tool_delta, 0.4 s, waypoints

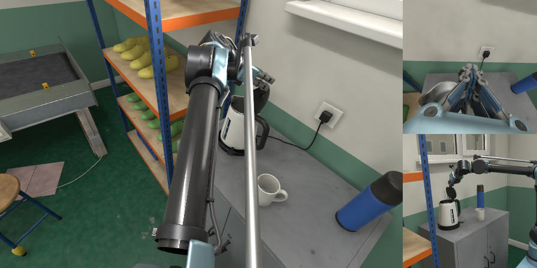R 237 364 613, 79 52 31, 36 0 -93, 0. Camera 704, 3 71 70, 100 -5 0

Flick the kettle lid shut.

R479451462500500500546
